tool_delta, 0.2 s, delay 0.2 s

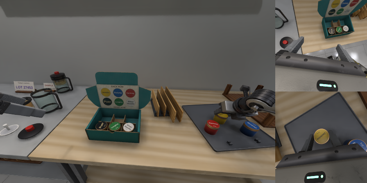R 438 356 404, 14 79 60, 97 0 -22, 51. L -312 180 233, 29 77 57, 89 0 -46, 110. Base. Camera 417, 0 49 87, 100 0 0

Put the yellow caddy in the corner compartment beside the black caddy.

R538498450501500499497 B500500500
